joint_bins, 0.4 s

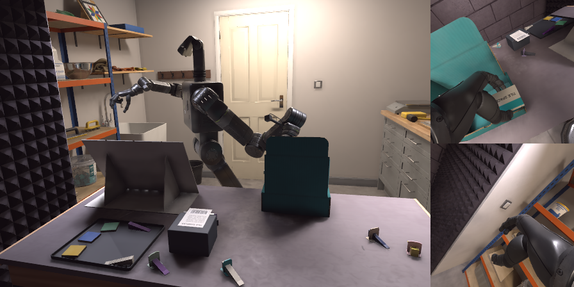R joints 70 89 -55 132 65 -48 39, 423 -300 1204, 41 11 -91, 87 24 42, 57, tips 15 10 124, 24 83 126, 7 83 125, -10 40 67, -21 39 59. L joints -44 1 123 107 80 -102 -22, -182 547 1026, 23 -14 -96, -51 -86 0, 50, tips 15 -11 124, 24 -76 125, 6 -77 125, -10 -43 56, -22 -42 51. Torso joints 391. Base. Camera 308 1561 1414, -24 -94 -24, -97 25 -4

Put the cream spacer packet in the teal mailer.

128 128 128 128 129 128 127 153 128 128 128 128 128 128 128 128 128 128 128 128 128 128 128 124 149 119 98 118 138 120 93 128 128 128 128 128 128 128 128 128 128 128 128 128 128 128 127 128 128 128
